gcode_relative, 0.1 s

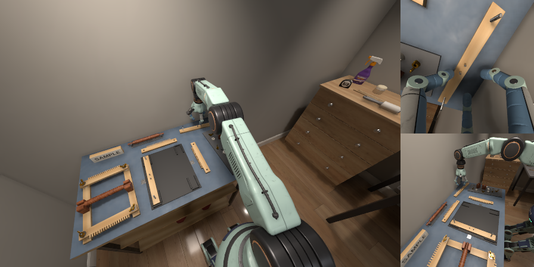R 688 -109 71, 4 -1 -100, 99 -10 4, 54, tips 0 -35 147, 30 17 147, -31 17 147. Base. Camera 44 177 710, 61 -28 -74, -42 -91 0

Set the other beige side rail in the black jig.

G91 G1 X0.1 Y0.2 Z-2.6 A0.0 B0.0 C0.0 S54.7
